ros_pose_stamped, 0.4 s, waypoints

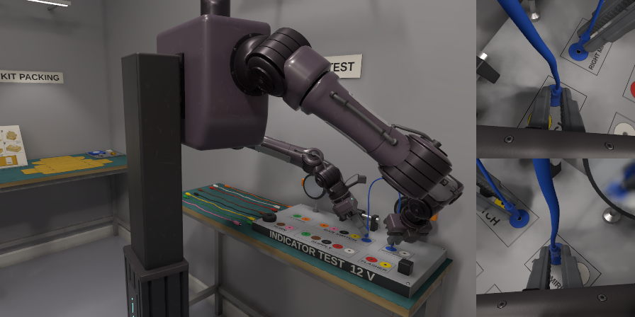R 573 -186 869, 30 54 -79, 86 -51 -2, 12. L 555 -90 871, 36 -50 -79, -81 -59 1, 12. Base. Camera -329 -736 1316, 51 83 -21, 85 -52 1
right_pose: {position: {x: 0.5732, y: -0.1856, z: 0.8689}, orientation: {x: -0.822, y: -0.467, z: -0.279, w: 0.168}}
right_gripper: {position: 0.0116}
left_pose: {position: {x: 0.5555, y: -0.0900, z: 0.8707}, orientation: {x: 0.844, y: -0.427, z: 0.288, w: 0.150}}
left_gripper: {position: 0.0116}
base: {forward: 0.0000, left: 0.0000, turn_left: 0.000}

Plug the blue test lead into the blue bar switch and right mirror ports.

right_pose: {position: {x: 0.5715, y: -0.1860, z: 0.8582}, orientation: {x: -0.823, y: -0.468, z: -0.275, w: 0.168}}
right_gripper: {position: 0.0000}
left_pose: {position: {x: 0.5541, y: -0.0884, z: 0.8598}, orientation: {x: 0.845, y: -0.428, z: 0.284, w: 0.148}}
left_gripper: {position: 0.0000}
